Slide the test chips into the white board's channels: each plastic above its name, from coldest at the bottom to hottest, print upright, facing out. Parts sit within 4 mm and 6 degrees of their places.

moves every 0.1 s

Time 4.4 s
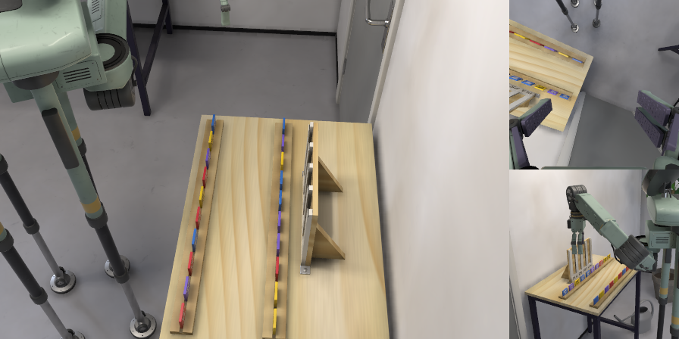C551 R479704543500600500468500595120e409686578

hold
B497497500
B488490500
B478482500
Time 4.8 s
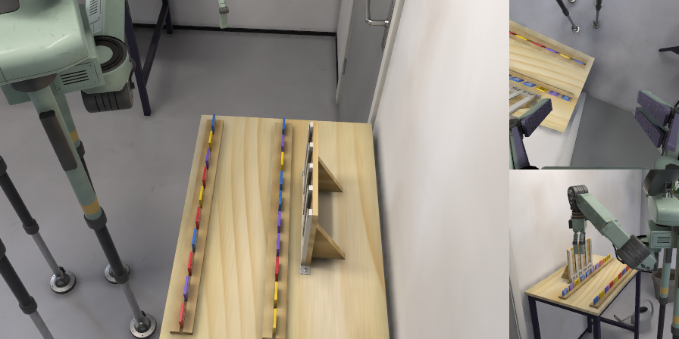C551 R477704539500600500468500595120e407686576

B468474500
B462468500
B458465500
B460466500
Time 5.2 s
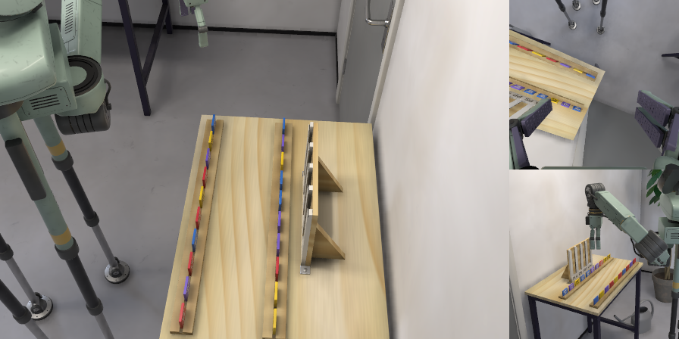C551 R466704520500600500468500595120e396686559

B465470500
B472477500
B482485500
hold
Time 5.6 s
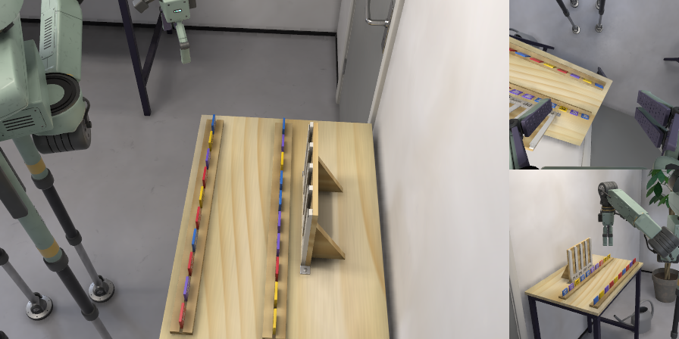C551 R458704508500600500468500595120e388686544

hold
hold
hold
hold
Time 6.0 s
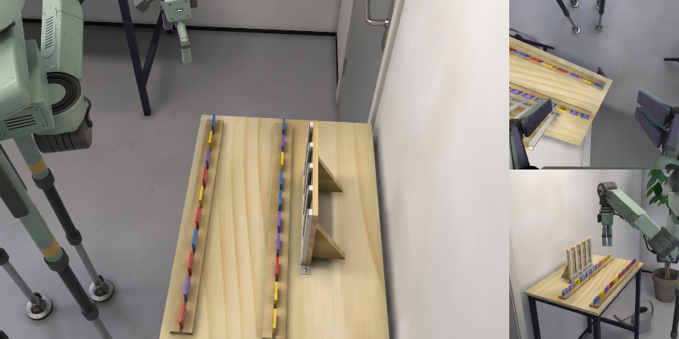C551 R459704509500600500468500595120e388686545

hold
hold
R500504492500497500460
R501510482500494500460
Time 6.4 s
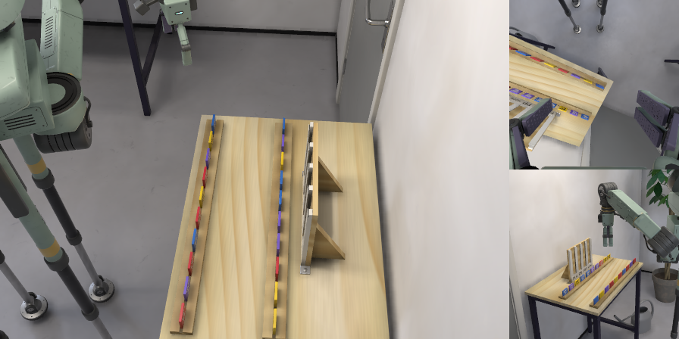C551 R459705506500600500465500594117e388686544

R502518471500490500460e506497499
R502524461500486500460e513499500
R502526455500485500460e517496498
R503526455499485500460e523498499
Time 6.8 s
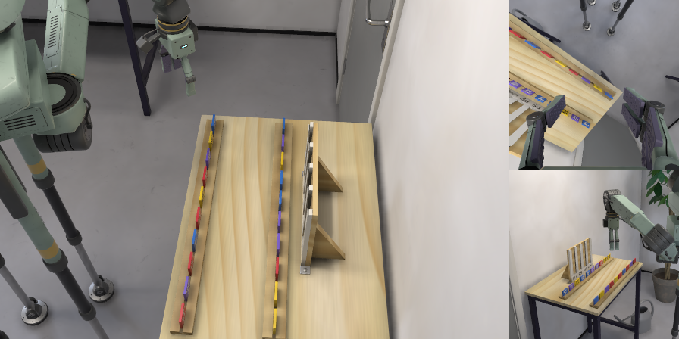C551 R460716489500600501447499585084e393684543

R503526454499485500460e526496498
R503528453499484500460e535499497
R502527454499484500460e545508498
R502527454499485499460e553513495
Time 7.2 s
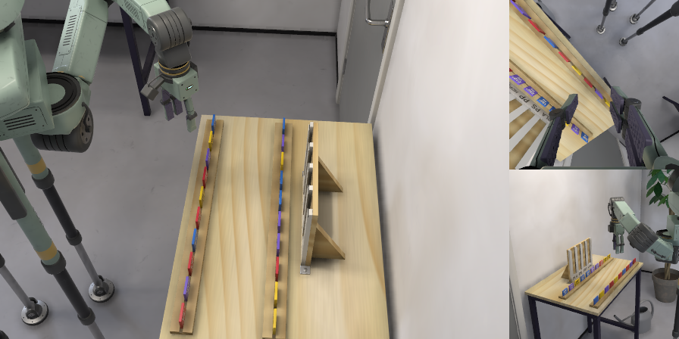C551 R461728469500600501428499570047e409684542

R503527454499485499500e557515491
R503527452499484500500e559513485
R503527453499484500500e555509479
R503527453499484500500e557513474
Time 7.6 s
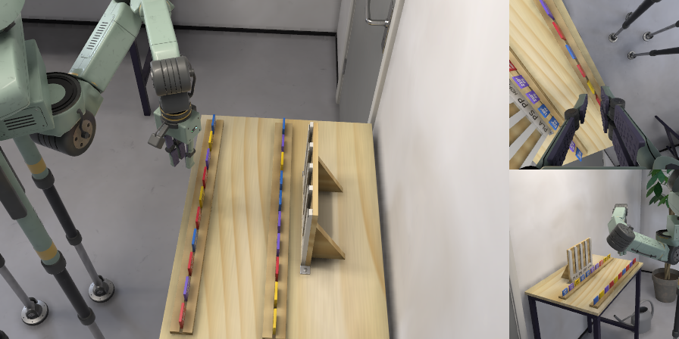C551 R462740448500600501414499551021e433688535

R503527453499484500500e555514470
R502527454499485500500e551515466
R502527454499485499500e544509462
R503527454499484499500e541511460
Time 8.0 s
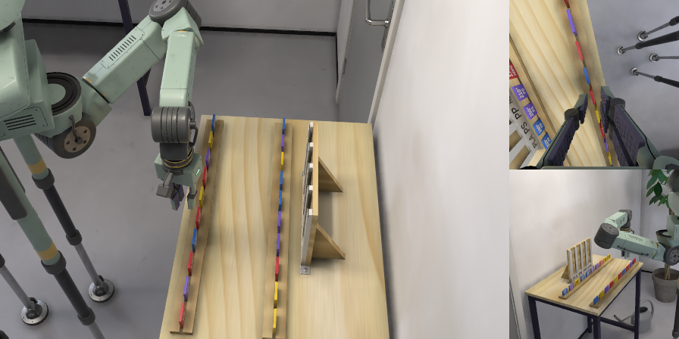C551 R463752428500600500404500529021e456693520

R503527454499484499500e537510457
R503528456499486500500
R503529464500489500500
R503530473500492499500
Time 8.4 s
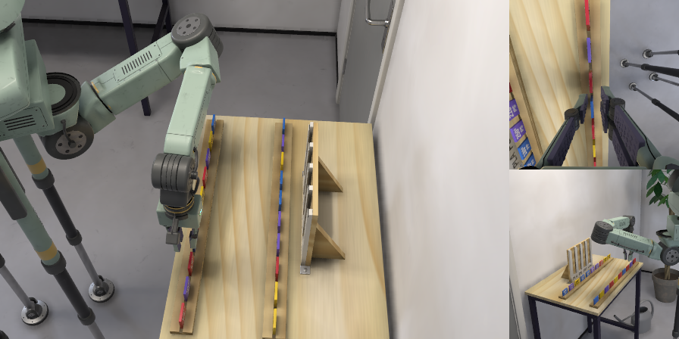C551 R463765410499600501401499510021e470696501

R502524486499496499500
R501516495
R501508499
hold
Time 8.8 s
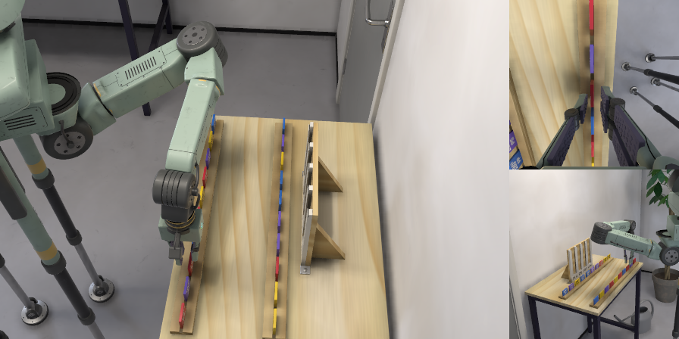C551 R464771408500600500400500508021e473698497

hold
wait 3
R501500501
hold
hold
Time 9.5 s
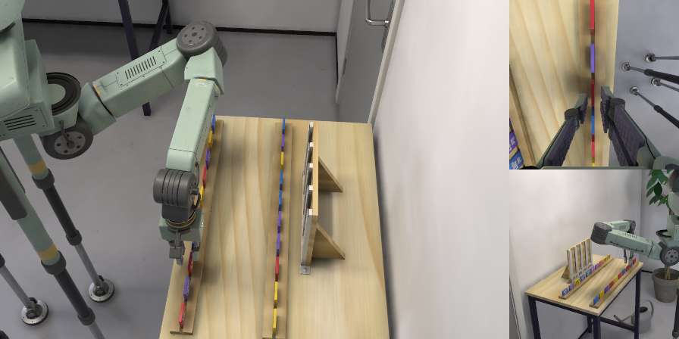C551 R464771408500600500400500508021e473698497

hold
R502502501
R503505501
R502510501
R500513500
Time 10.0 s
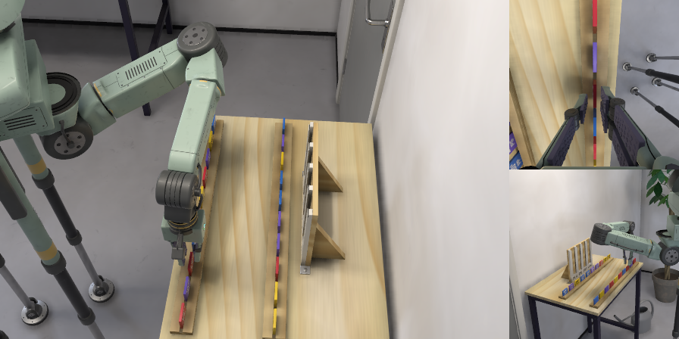C551 R465773408500600500400500508021e473699498

R500512500
R500509500500499500479
R500505500
R500502500
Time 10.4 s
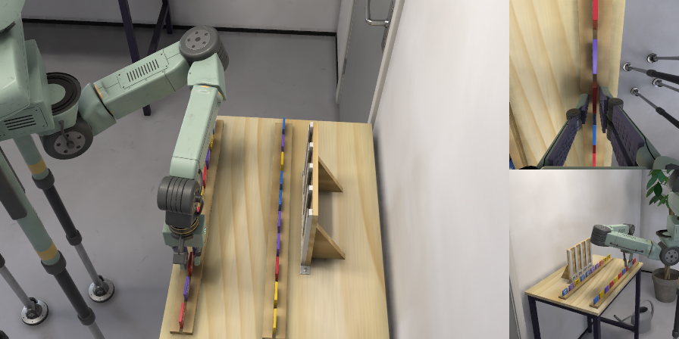C551 R465777408500600500400500507014e474701497

hold
hold
hold
R500498500
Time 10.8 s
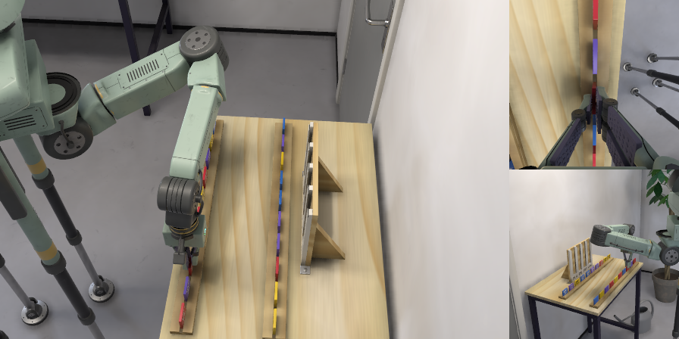C551 R465777408500600500400500507005e474701497

R500492500
R500483500500499500500
R500471500500492500500
R503462501500482500500e495491504
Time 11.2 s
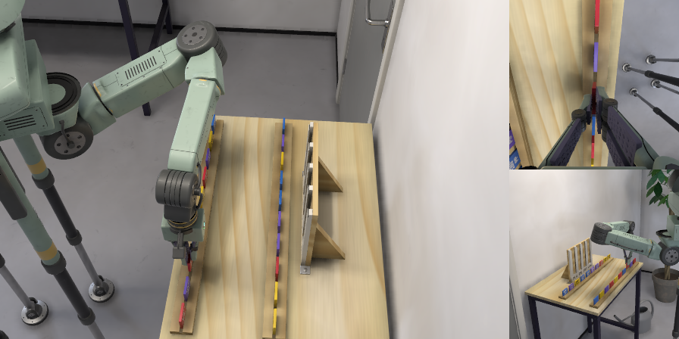C551 R465770408500600500400500502005e472697498

R512460502500468500500e496495506
R522462503500456501500e498500505
R532465505500451501500e495494505
R537470506501451500500e496493502
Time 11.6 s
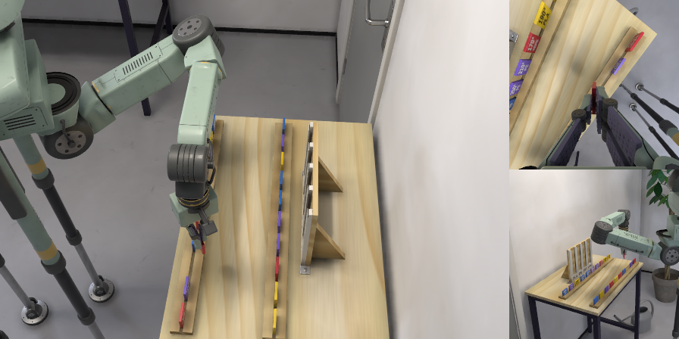C551 R474753410499600499416499446005e470695500

R540471506501450500500e498494499
R540472506500451500500e496487497
R540473506500451499500e497488495
R540473506501451499500e500492492
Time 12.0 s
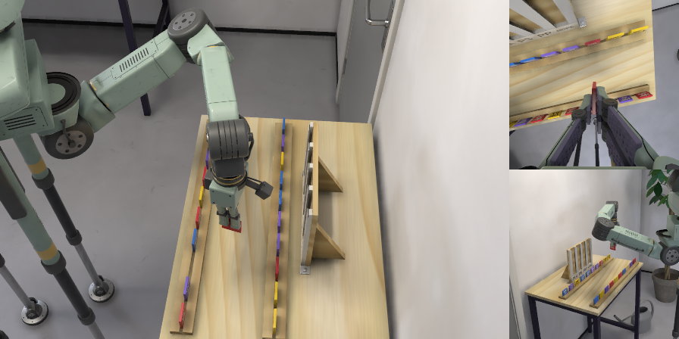C551 R492740413499600499478499403005e469691499

R540474506501452500500e498487489
R541473507500451499500e500488487
R541473507500451499500e503493486
R541475507500451500500e502490482
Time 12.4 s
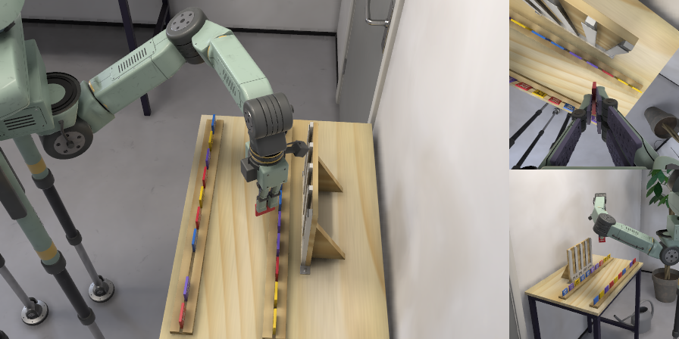C551 R510728416499600499550500413005e469687494

R541478507501451500500e500486479
R540481507501452499500e500487478
R535490507501455499500
R527500506500462499500
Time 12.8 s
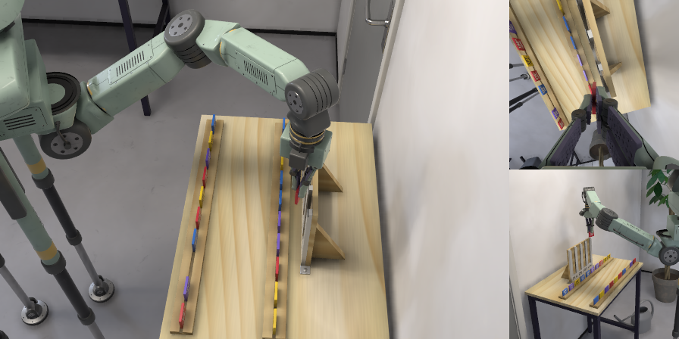C551 R527720419499600500595501468005e470682485

R516507504500475499500
R506510501500489499500
R501508500
hold
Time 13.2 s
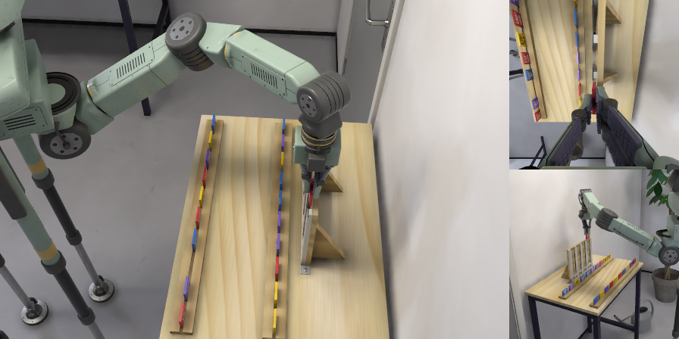C551 R531723420500600500600500492005e470683484

hold
hold
R501504501
R501508501
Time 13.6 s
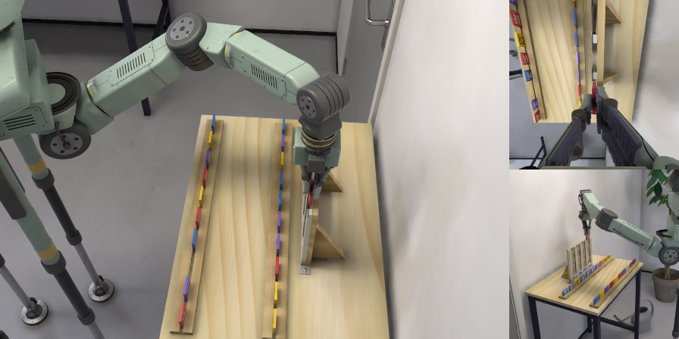C551 R531724420500600500600500492005e470683484

R501512501
R500514501
R500513500
R500511500500500500514
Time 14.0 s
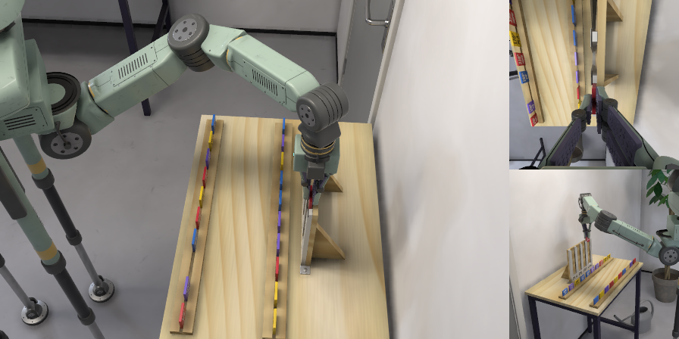C551 R531730420500600500600500492005e471685486

R500507500
hold
hold
hold
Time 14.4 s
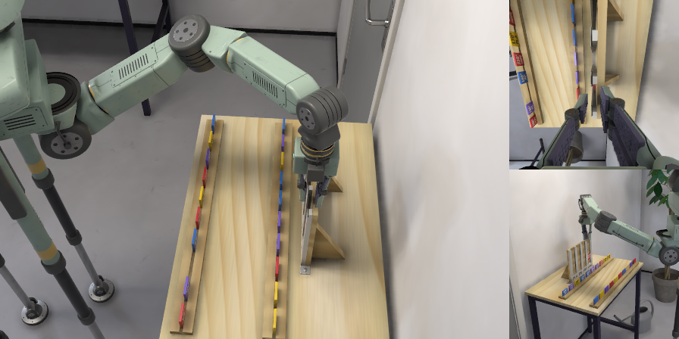C551 R531731420500600500600500492020e471686486

hold
R498495499
R495491497
R484492491500502500500e499499501
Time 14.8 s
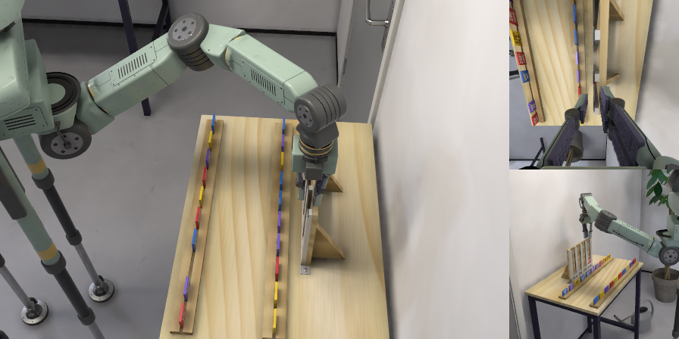C551 R529729419500600500600500491020e471685486

R473497485500506500500e502506504
R466500481500519500500e503508505
R463502479500533500500
R461505478500543500500
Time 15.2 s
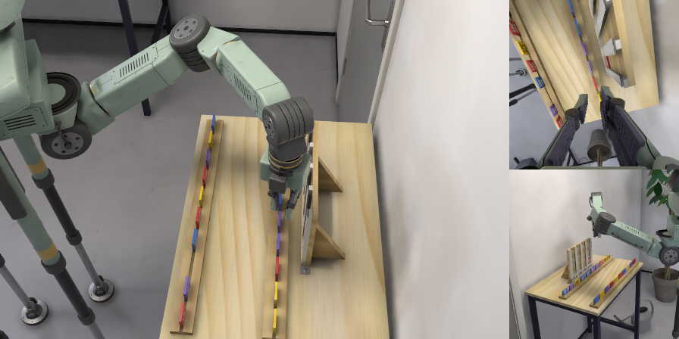C551 R514729411501600500590499456020e471687488

R464510479500547501500
R466515479500549501500
R466518478500551500500
R468520479500549500500
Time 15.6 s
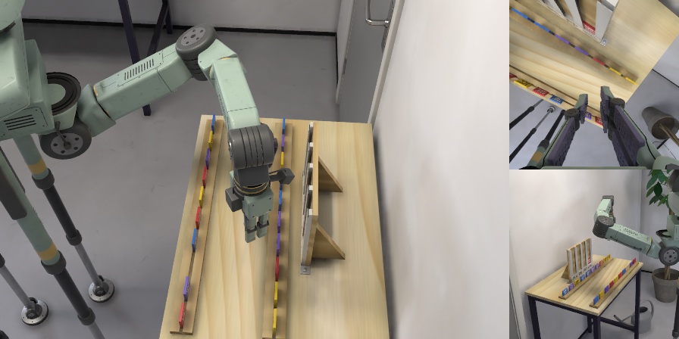C551 R499736401501600500535500406020e474692487

R469522479500549501500
R469523479500549501500
R469523479500549500500
R470522479500548500500
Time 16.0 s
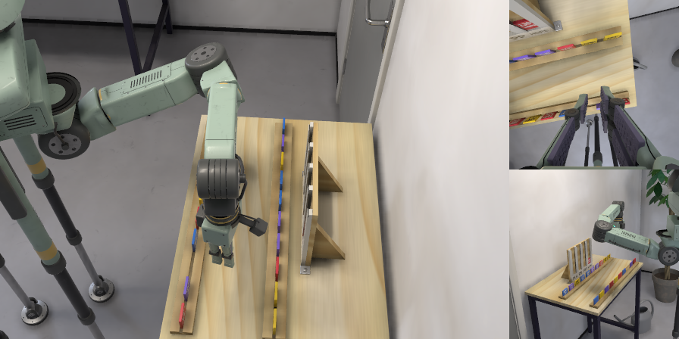C551 R485746392500600500462500408020e478700481

R469523479500550500500
R470523479500549500500
R469523479500549501500
R469524480500549501500
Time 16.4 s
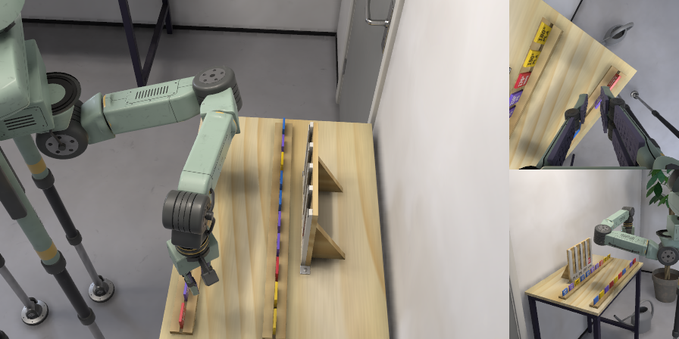C551 R471756382500600500409500459020e482708472

R472525481500546500500
R476527484499537500500
R482528488499525500500
R490523494500512500500
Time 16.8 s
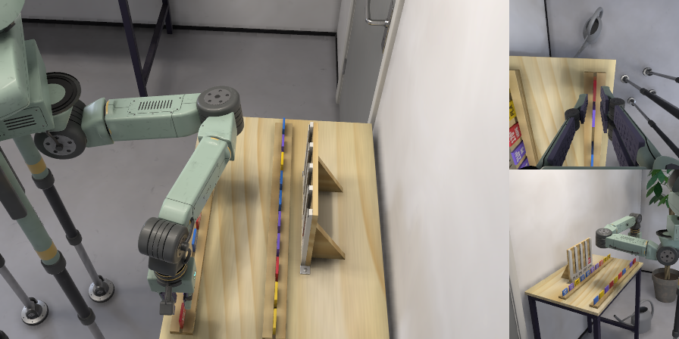C551 R462768376500600500400500507020e483716464

R496515498e501512496
R499507500500500501500e501508501
R500502500
hold
hold
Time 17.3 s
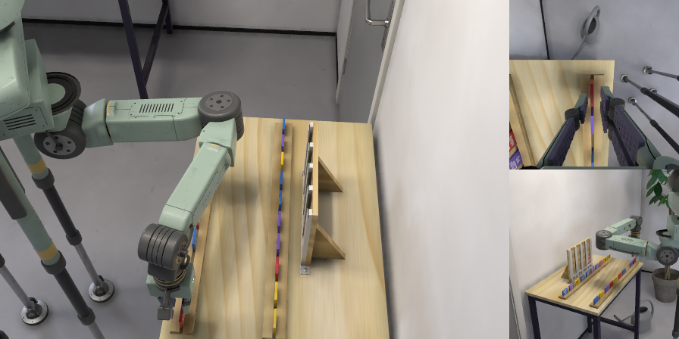C551 R461771376500600500400500508020e484719463

R502502500
R504506500
R503510501
R501513501
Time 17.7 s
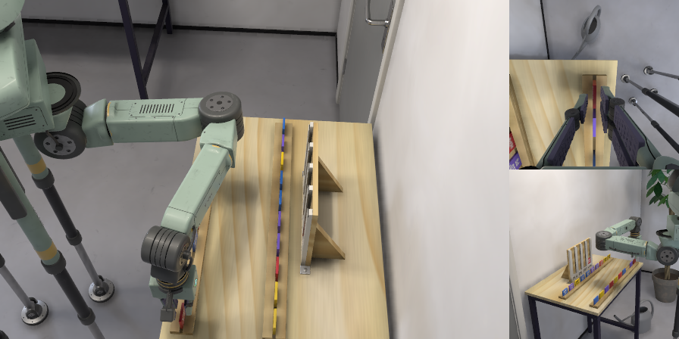C551 R463773376500600500400500508020e484720464

R500512500
R500509500500500500480
R500505500
hold
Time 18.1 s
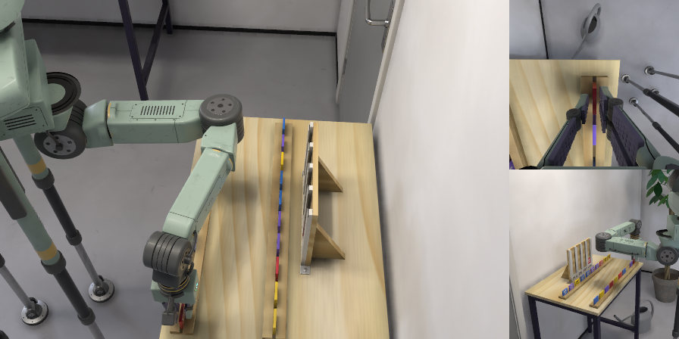C551 R462777376500600500400500508014e484722464

hold
hold
hold
R500498500
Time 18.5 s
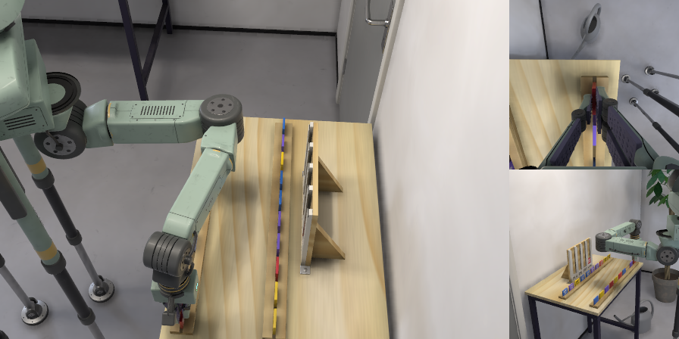C551 R462777376500600500400500508005e484722464

R500490500
R500480500500499500500
R501469501500491499500
R504460502500481500500
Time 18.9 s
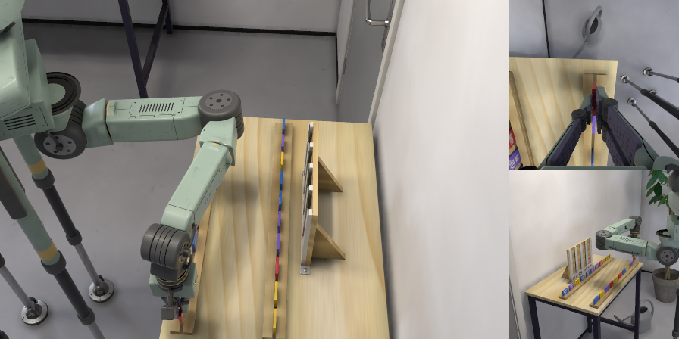C551 R463769376500600500400500502005e484717464

R515459509500468500500
R526461516500457500500e496479520
R535465521500452500500
R539471522500452500500
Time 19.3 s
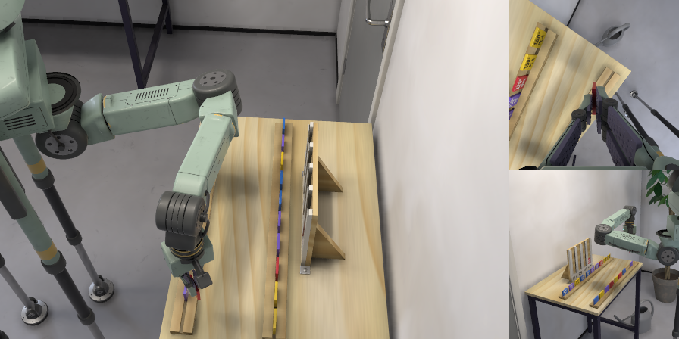C551 R473752383500600500416500445005e482707471

R541472524500451500500
R541472525500450500500
R542472525500450500500
R542473524501450500500
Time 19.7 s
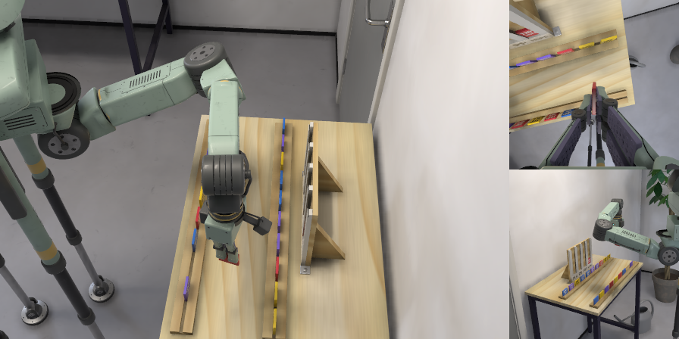C551 R491739393500600499477499403005e478697481

R541473524501451500500
R541473525501451499500e491482507
R540475525500452499500
R541476525500451500500
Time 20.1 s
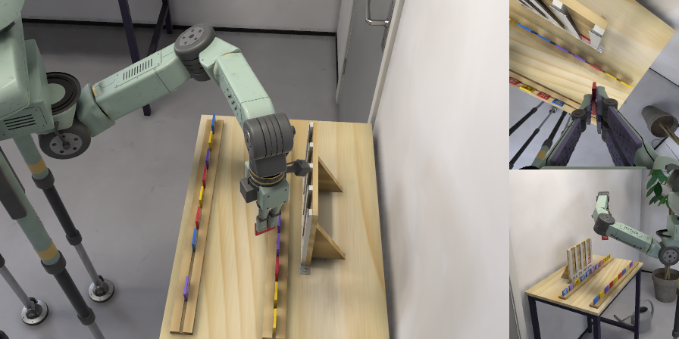C551 R507729403500600500542500409005e473689484

R541479527501451500500
R539483528501453499500
R534491525501456499500
R527499521500462499500
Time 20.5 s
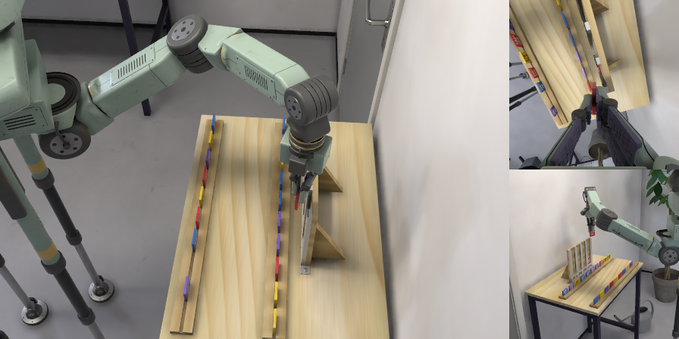C551 R526720416499600500595501469005e471683483

R516507512500476499500
R507511505500489499500
R502509501501496500500
hold
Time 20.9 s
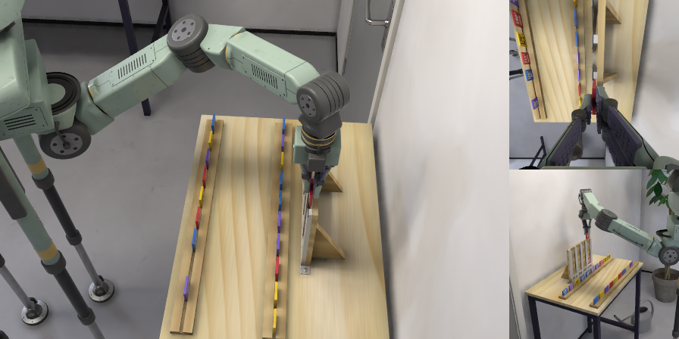C551 R531723420500600500600500493005e471684484

hold
hold
R500504501
R500508502
